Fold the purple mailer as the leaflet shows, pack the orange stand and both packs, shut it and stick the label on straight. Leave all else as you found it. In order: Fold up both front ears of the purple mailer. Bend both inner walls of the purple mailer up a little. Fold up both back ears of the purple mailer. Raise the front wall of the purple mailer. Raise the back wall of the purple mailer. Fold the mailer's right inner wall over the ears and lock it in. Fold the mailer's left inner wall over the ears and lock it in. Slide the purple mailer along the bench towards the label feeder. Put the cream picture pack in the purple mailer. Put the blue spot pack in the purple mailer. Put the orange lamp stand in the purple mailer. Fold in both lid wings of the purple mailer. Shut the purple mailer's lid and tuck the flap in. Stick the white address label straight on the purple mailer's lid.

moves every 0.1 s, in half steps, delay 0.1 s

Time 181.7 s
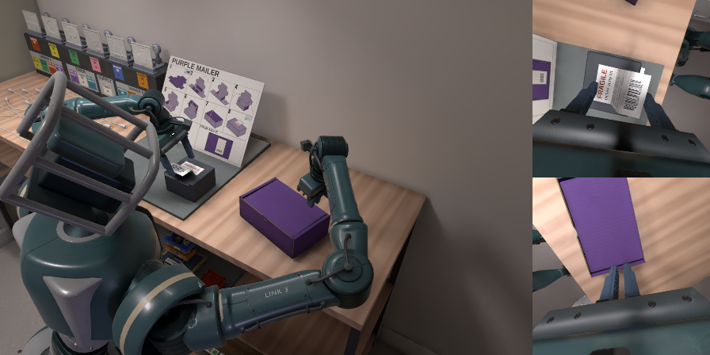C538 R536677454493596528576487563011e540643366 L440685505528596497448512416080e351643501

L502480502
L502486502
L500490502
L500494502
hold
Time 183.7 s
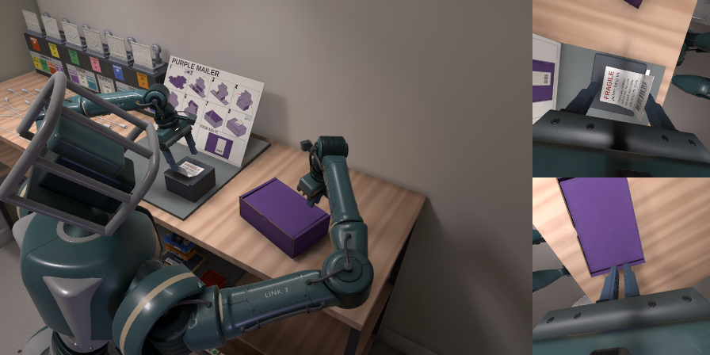C538 R536677455493596528576487563011e540643366 L442685508526596492447508415080e355643503

L502516502496500503500
hold
hold
hold
hold
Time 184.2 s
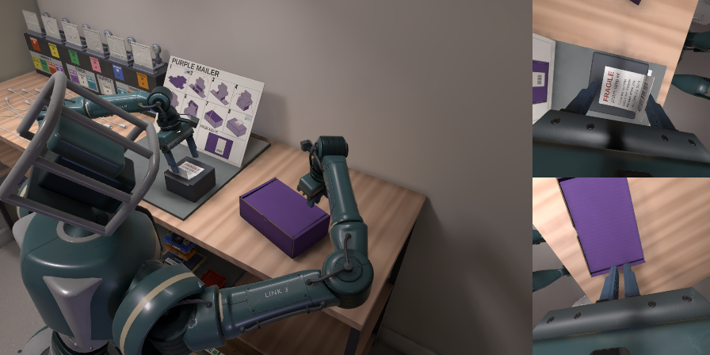C538 R536677455493596528576487563011e540643366 L443687508525596491447505415080e355643503

L500500500500500500460
L500500500500500500460
L500500500500500500460
L500500500500500500460
L500500500500500500460
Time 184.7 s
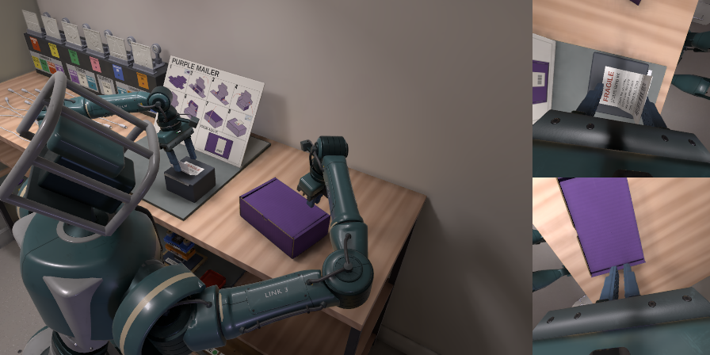C538 R536677454493596528576487563011e540643366 L442686508525596491447505415052e355643503

L500502502500500500460
L500502502500500500460
L500500500500500500466
hold
hold
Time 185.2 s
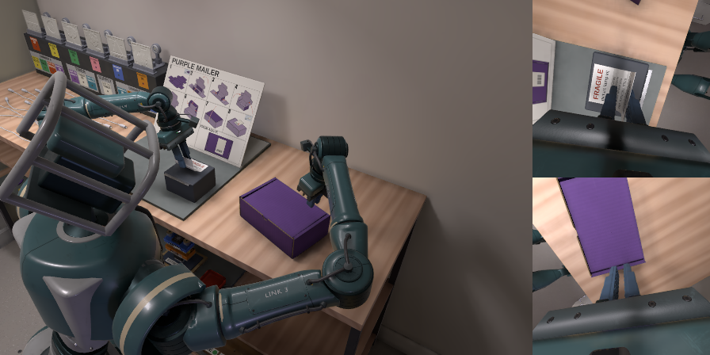C538 R536677454493596528576487563011e540643366 L442687508525596491447506415007e355643503

hold
hold
hold
hold
L498502498
L495502495
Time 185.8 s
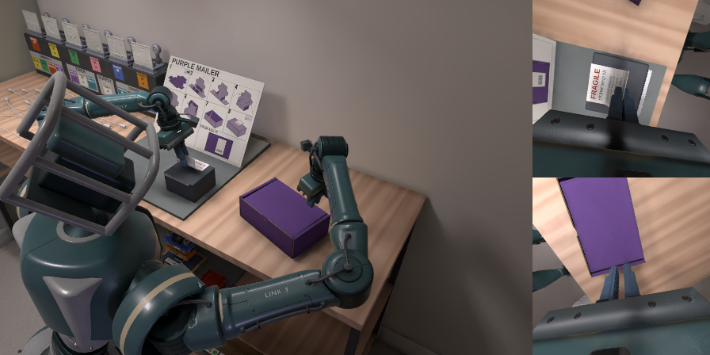C538 R536677454493596528576487563011e540643366 L443686508525596491447506415001e355643503

L491502487498500502500
L489502484
L489502484496500501500
L491500486496500501500
L491500486
